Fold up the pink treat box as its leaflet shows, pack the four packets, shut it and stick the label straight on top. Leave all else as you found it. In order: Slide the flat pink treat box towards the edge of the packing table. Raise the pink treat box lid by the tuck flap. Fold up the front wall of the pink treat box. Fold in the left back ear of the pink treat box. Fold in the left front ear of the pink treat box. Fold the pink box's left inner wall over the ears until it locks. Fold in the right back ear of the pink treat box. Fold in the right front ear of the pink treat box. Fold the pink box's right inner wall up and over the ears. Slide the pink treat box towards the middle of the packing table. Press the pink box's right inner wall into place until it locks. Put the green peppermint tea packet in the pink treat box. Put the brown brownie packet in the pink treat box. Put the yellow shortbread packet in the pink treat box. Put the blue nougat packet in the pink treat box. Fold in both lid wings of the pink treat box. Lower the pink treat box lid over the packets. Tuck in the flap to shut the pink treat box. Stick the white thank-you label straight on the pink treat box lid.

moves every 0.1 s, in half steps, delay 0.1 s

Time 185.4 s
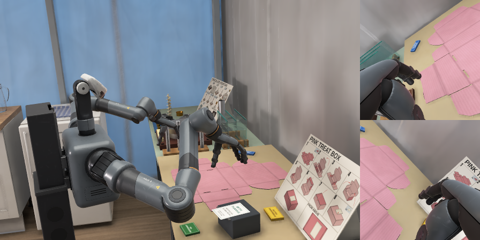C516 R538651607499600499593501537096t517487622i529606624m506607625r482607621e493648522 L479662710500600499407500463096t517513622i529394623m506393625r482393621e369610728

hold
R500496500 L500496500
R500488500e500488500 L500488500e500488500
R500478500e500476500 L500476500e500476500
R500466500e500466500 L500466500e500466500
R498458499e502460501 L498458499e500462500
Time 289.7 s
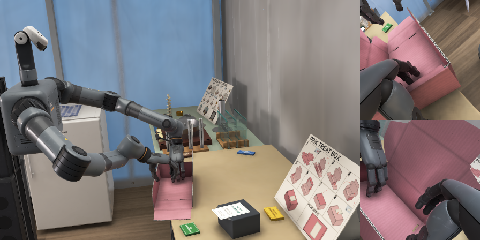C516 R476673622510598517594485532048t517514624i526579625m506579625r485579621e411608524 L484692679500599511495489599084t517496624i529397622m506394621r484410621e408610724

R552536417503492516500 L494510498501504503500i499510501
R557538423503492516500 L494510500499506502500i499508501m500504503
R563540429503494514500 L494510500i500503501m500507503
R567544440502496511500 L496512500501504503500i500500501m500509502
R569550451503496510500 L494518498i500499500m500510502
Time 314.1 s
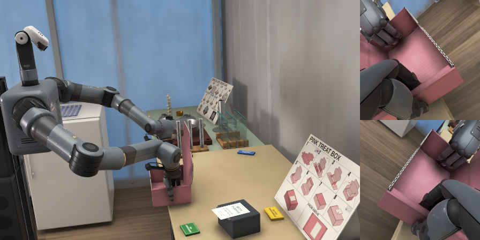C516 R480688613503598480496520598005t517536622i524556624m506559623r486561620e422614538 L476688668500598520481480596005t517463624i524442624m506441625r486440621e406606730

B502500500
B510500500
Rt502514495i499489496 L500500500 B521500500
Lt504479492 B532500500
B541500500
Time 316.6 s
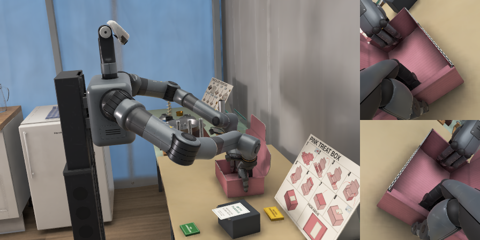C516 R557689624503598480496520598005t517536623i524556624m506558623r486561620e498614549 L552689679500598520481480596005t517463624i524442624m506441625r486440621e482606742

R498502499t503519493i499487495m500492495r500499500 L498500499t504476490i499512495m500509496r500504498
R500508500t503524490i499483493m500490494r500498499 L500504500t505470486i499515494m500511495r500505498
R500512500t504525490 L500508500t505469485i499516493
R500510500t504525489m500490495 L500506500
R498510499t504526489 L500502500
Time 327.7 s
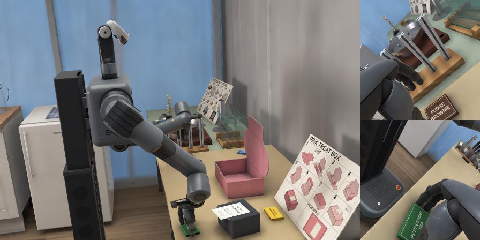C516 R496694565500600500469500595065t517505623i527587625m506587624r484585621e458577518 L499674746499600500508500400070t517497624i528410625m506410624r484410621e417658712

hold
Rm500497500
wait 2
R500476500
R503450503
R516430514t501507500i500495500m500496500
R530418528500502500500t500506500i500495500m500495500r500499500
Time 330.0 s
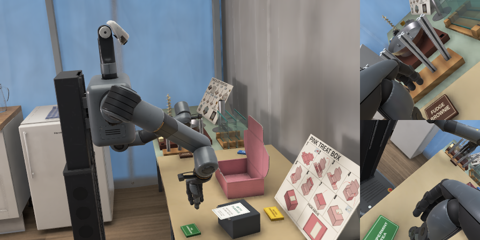C516 R504674572500600499472501596015t517529624i525560625m506562624r486561621e457566520 L499674746499600500508500400070t517497624i528410625m506410624r484410621e417658712

Rt500505500i499494500m500495500r501494500
Rt500505500i499494500m500495500r501494500
Rt500505500m500495500r500495499
Rt500505500m500495500
R499500497t500498500i501508500m500506500r499508500
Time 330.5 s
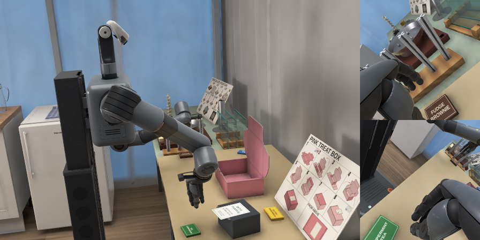C516 R504674572500600499472501596002t517535624i524553625m506555625r487553621e457566520 L499674746499600500508500400070t517497624i528410625m506410624r484410621e417658712

R493508491t500491500i501514500m500512500r499510500
R487516484502498501500t500485500i501516501m500512500r499514500
R482520478t500483500i502518500m500513500r499515500
R482524474504498501500t500482500i502518499m500517500r498518500
R481528471504498500500t500482500i502519499m500521500r498520500
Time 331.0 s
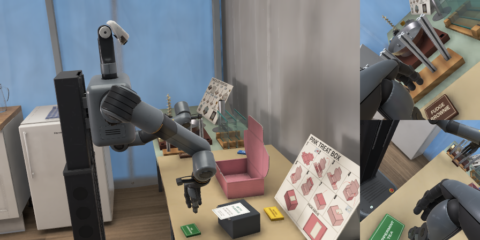C516 R502677569499600500471500596028t517523624i526570626m506567625r486568621e457566520 L499674746499600500508500400070t517497624i528410625m506410624r484410621e417658712

R481528476t500482500i502518500m500521500r499516501
R485528482502500501500t500485500i501515500m500517500r499516500
R492528488r499511500
R495528492
R497528497500498500500
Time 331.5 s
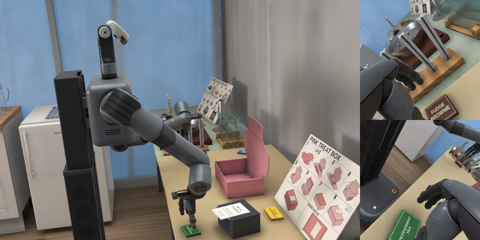C516 R498685563499600503470497595081t517498624i528596625m506596625r483595621e457570519 L499674746499600500508500400070t517497624i528410625m506410624r484410621e417658712

R498528499
R500526500500500500500
R500522500
R500518500
R500514500
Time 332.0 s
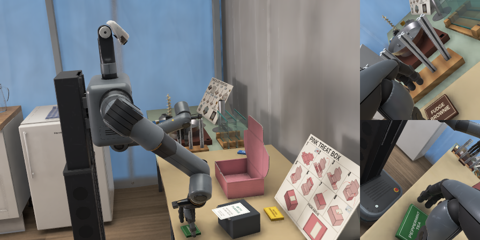C516 R497692563499600503470496595083t517497624i528597625m506597625r483597621e458576518 L499674746499600500508500400070t517497624i528410625m506410624r484410621e417658712

R500510500
hold
R500502500
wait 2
Rt500503500i500496500m500496500r500497500
Rt500504500i500495500m500495500r500496500
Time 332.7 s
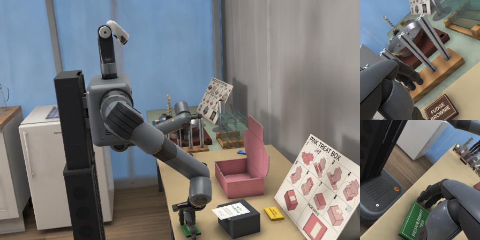C516 R497695563499600503470497595083t517497624i528597625m506597625r483597621e458578517 L499674746499600500508500400070t517497624i528410625m506410624r484410621e417658712

Ri500495500m500495500
Rt500504500i500495500m500495500r500496500
Rt500504500i500495500m500495500r500496500
Rt500505500i500495500m500495500r500496500
Rt500505500i500495500m500495500r500496500
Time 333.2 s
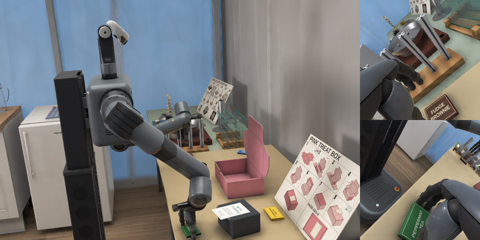C516 R497695563499600503470497595072t517500624i527589625m506589625r483591621e458578517 L499674746499600500508500400070t517497624i528410625m506410624r484410621e417658712

Rt500505500i500495500m500495500r500496500
Rt500501500i500499500m500500499r500495500
Rt500505501i500499500m500500499r501493500
Rt500510501i500497500m500499500
Rm500498500r500499500
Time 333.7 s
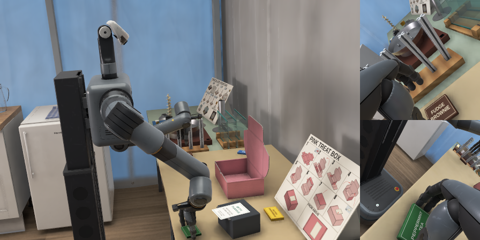C516 R497695563499600503470497595068t517501623i527585625m506586624r484584621e458578517 L499674746499600500508500400070t517497624i528410625m506410624r484410621e417658712

hold
Ri500496500
hold
Rm500498500
hold
R500494500
R500472500
R507448505
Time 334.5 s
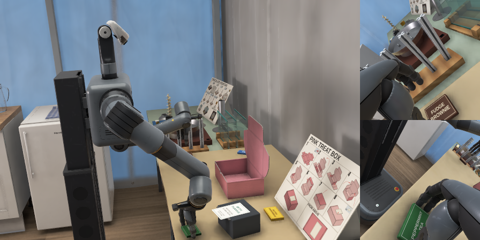C516 R497693563499600503470497595066t516503624i527585625m506586625r484584621e458578518 L499674746499600500508500400070t517497624i528410625m506410624r484410621e417658712

R523424513500502500500
R541412522500508500500
R558418532502518501500
R569432545502526501500
R575448558502534501500
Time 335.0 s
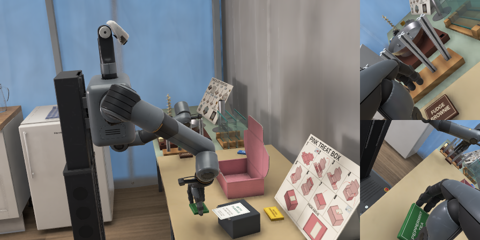C516 R508673568499600503479497598066t516503624i527585625m506586625r484584621e457566520 L499674746499600500508500400070t517497624i528410625m506410624r484410621e417658712

R573462568503540499500
R569478577501542498500
R567490585501546498500
R561500589503548499500
R554506589503548499500
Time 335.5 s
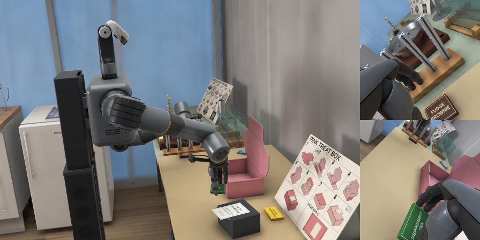C516 R528666591500600502522498597066t516503624i527585625m506586625r484584621e462576519 L499674746499600500508500400070t517497624i528410625m506410624r484410621e417658712

R548506588503546499500t502508500
R542506588503544499500
R540506592501546498500
R543500597501550496500
R541494601501552496500
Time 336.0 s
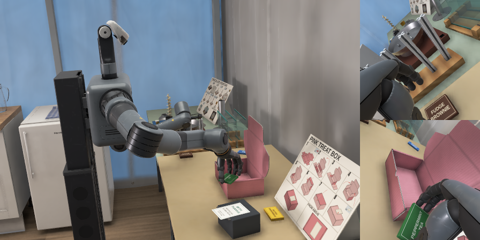C516 R539667612501600502558498581065t518503624i527585625m506586625r484584621e471595521 L499674746499600500508500400070t517497624i528410625m506410624r484410621e417658712

R537490601501554498500
R529490605501552498500e563600590
R523494609501550498500e563584605
R516500611501546498500e560572619
R514508612498542499500e554558625
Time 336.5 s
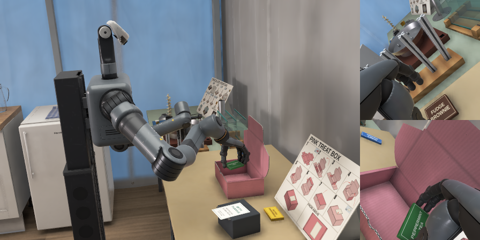C516 R549664644503600502591497540065t518503624i527585625m506586625r484584621e489626549 L499674746499600500508500400070t517497624i528410625m506410624r484410621e417658712

R511520609498538499500t499508501e545544626
R508530603501532498500e532532621
R505552577501524498500
R502572541498514499500
R501586515498506499500
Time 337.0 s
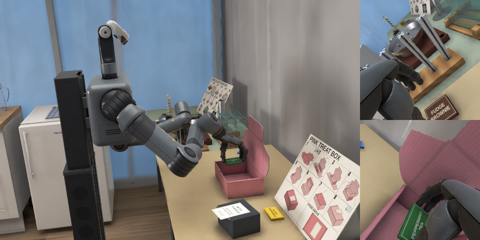C516 R551675666503600500599497515065t516503624i527585625m506586625r484584621e495636576 L499674747499600500508500400070t517497624i528410625m506410624r484410621e417658712

R499592504
R498580499e484516503
R499560497e491508501
R499534497
R498514499
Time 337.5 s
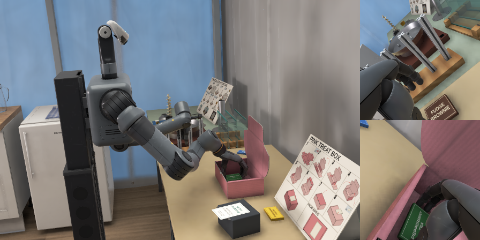C516 R551693667504600500599496514065t516503624i527585625m506586625r484584621e492639578 L499674746499600500508500400070t517497624i528410625m506410624r484410621e417658712

Rt502508500
hold
Rt502507500 Lt500499500i500502500m500501500r500501500
Rt501503500i500498500m500499500 L502514501502498501500t500497500r500502500
R500502500t500500501i500501500m500501500 L502534501t500499500i500501500r500501500
R500500500t500499500r500501500 L504554500504496500500t500497500i500502500m500501500r500501500
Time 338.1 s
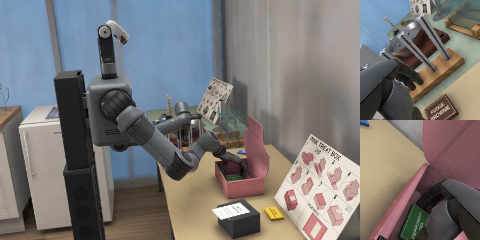C516 R551693667504600500599496514066t516503624i527585625m506586625r484583621e492639578 L499676746499600501509501400068t517495624i527412625m506410625r484411621e416658712

R500498500t500499500i500502500m500502500r500503500 L506570500506492500500t500499500i500501500m500502500
R498484499t500498500i500503500m500503500r500504500 L504568501
R501462498t500496500i500504500m500504500r500505500 L500556500502498501500m500501500
R500434500t500493500i501510500m500510500r499512500 L498542499
R498414499t501495500e518480492 L498528499e494498504
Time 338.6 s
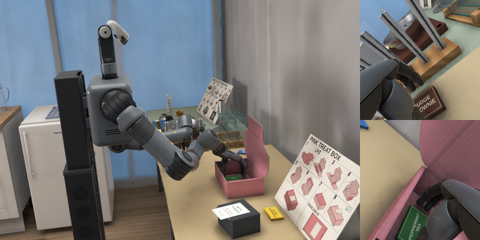C516 R551689667504600500599496514073t516500624i527589625m506589625r484587621e492639577 L500691747498600504513504401065t517494624i527413625m506412625r484412621e415659709

R491412484500498500500t501499500e515478476 L500514500
R480424463500494500500t501501500
R470444438499484502500 L498510499502500501500
R465460416499470502500 Lt501500500
R470472403499460502500t500499500
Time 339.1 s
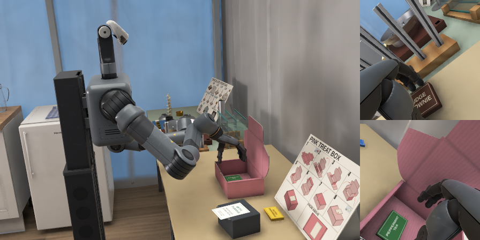C516 R546669659504600501598496520085t517496624i528597625m506598625r483598621e493634567 L499694747500600504513504401065t516494623i527413625m506412625r484412621e414658710

R478478398499454502500e455438370
R497482399497448501500 L500510500t501501501
R517484402498446499500
R531488407500446500500
R539492412499446502500 Lt501502500
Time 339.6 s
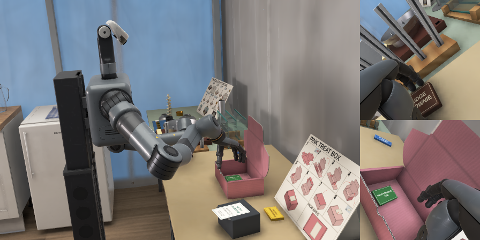C516 R543663632503600501580497560086t517495624i528597625m506598625r483598621e482617535 L499694747500600504513504401065t517493624i527413625m506412625r484412621e414658710

R544496412499448502500
R546498411500448500500
R548502411498448499500 Lt501502500
R550506412497448501500 Lt501502500
R556512414499448502500 Lt501503500
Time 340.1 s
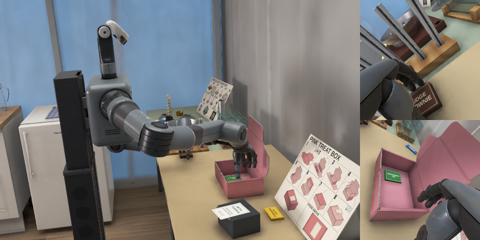C516 R554662607502600502540498591086t517495624i528597625m506598625r483598621e480596526 L499694747500600504513504401065t517494624i527413625m506412625r484412621e414658710

R564516419499448502500
R570524426499452502500
R571532435498460499500
R554540454498470499500
R531546473497482501500
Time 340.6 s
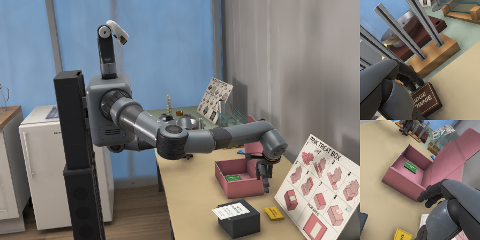C516 R572667586500600503496497600086t517495624i528597625m506598625r483598621e492604537 L499694747500600504513504401065t517494624i527413625m506412625r484412621e414658710

R513534488496492500500
R504514495
R502502501
hold
R502502501500500500500 Lt501503500
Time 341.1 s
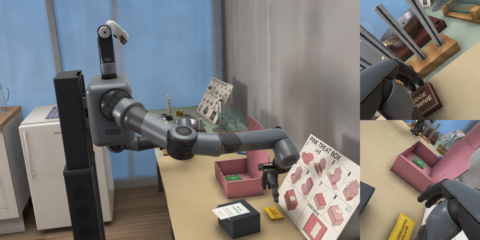C516 R575673582500600502488498599086t517495624i528597625m506598625r483598621e498607544 L499694747500600504513504401065t517494624i527413625m506412625r484412621e414658710

hold
Lt501498500i500504500m500504500r500504500
L501506498t500496500i499505500m500505500r500505500
L500504500t500495500i499505500m500505500r500505500
Lt500495500i499505500m500505500r500505500
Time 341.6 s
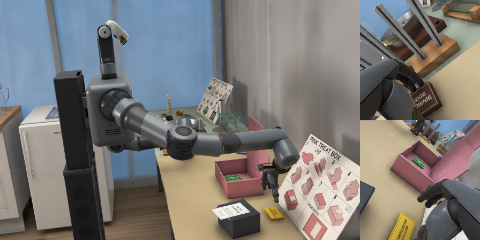C516 R576674582500600502488498599086t517495624i528597625m506598625r483598621e498607544 L499694746500600504513504401061t517493623i527416625m506415625r484415621e414658710

L499504502i500505500m500505500r500505500
Lt501495500i500505500m500505500r500505500
Lt501494500i500505500m500505500r500505500
Li500505500m500505500r500505500
Lt501494500i500505500m500505500r500505500
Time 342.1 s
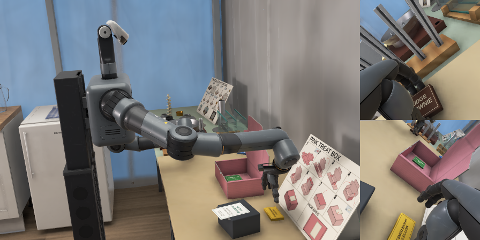C516 R576674582500600502488498599086t517495624i528597625m506598625r483598621e498607544 L500694746499600504513504401052t516492623i526423625m506423625r485422621e414658710

Lt501494500i500505500m500505500r500505500
Lt501498500i500505500m500505500r500505500
Lt501495500i500501500m500500499r500501500
Lt501490500i500502499m500500499r500501500
Lt500489500
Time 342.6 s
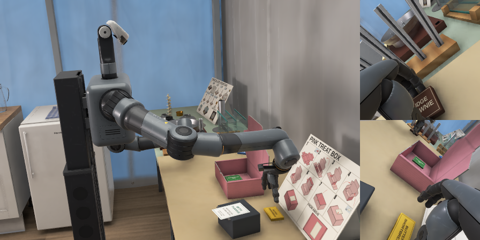C516 R576674582500600502488498599086t517495624i528597625m506598625r483598621e498607544 L500694746499600504513504401048t517492623i526428625m506427624r485428621e414658710

Lt500488500i500503500m500502500
Li500503500
Li500504500
Li500504499
hold
L499498502
L499476502
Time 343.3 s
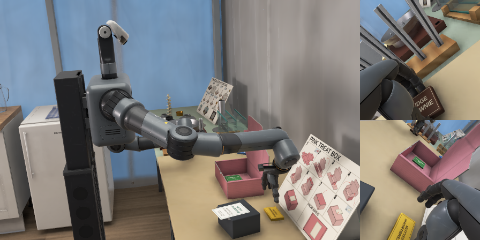C516 R576674582500600502488498599086t517495624i528597625m506598625r483598621e498607544 L500694746499600504513504401046t516490624i526428625m506427625r485427621e414658710

L504452495502504501500
L519438473500512500500
L530438447500520500500
L543452426500528500500e529502502
L547468413500532500500e532502501
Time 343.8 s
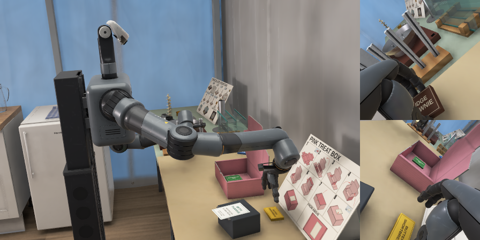C516 R576674583500600502488498599086t517495624i528597625m506598625r483598621e498607544 L506680736500600505499505400046t516490624i526427625m506427625r485427621e419659710

L548476407499536502500e529502496
L546480406499540502500e528502493
L545482403498542499500e527502495
L543482403498544499500
L541482402498546499500
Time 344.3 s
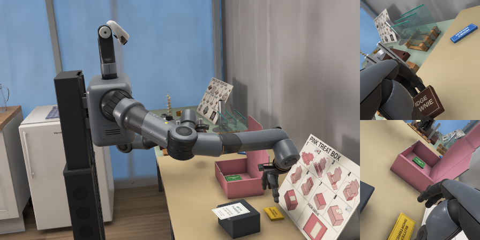C516 R576674582500600502488498599086t517495624i528597625m506598625r483598621e498607544 L517675713501600505466505406046t516490624i526427625m506427625r485427621e426659709

L540482404498548499500
L540482404498548499500
L543480403498548499500e544494495
L544476405498546499500e551492494
L545476408498546499500e553490490
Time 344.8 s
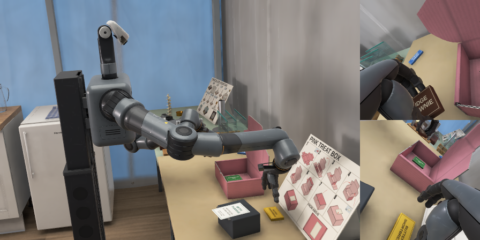C516 R576674582500600502488498599086t517495624i528597625m506598625r483598621e498607544 L529669686503600504428505431046t516490624i526427625m506427625r485427621e436659707

L548480407498546499500e565484503
L552486406498544499500e581472524
L554494407497540501500e591460532
L553500409497538501500e581460513
L552504406498534499500e575460498
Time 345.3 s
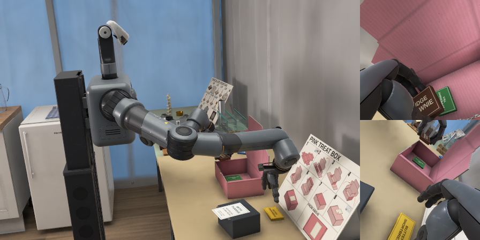C516 R576674583500600502488498599086t517495624i528597625m506598625r483598621e498607544 L544666658503600502405504468046t516490624i526427625m506427625r485427621e460650710

L550510406498530499500e580450498
L548520411498524499500e581442496
L544534427498516499500e559456484
L528556455e523484479
L512574479496502499500
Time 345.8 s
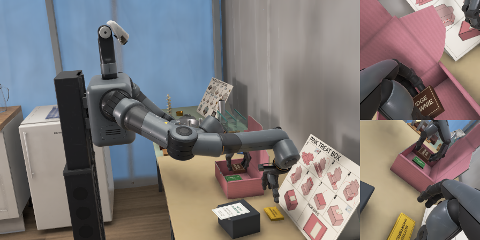C516 R576674582500600502488498599086t517495624i528597625m506598625r483598621e498607544 L555672638504600502401504487046t516490624i526427625m506427625r485427621e476640707

L503584493
L499584502498500499500
L499568504
L500546500
L500522500
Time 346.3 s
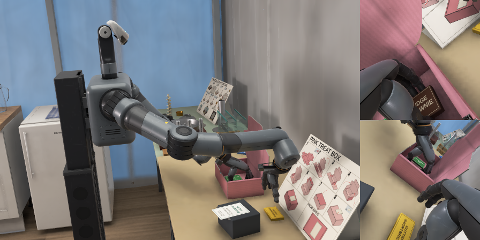C516 R576674583500600502488498599086t517495624i528597625m506598625r483598621e498607544 L556692636504600501401504487046t516490624i526427625m506427625r485427621e473642704

hold
hold
hold
R499520502500498500500t500496499i500505500m500505500r500505500 L499504502t501493500i500503500m500502500
R499540504500496500500t500492498m500509500r499509500 L499502502t500498500i500501500m500501500r500501500
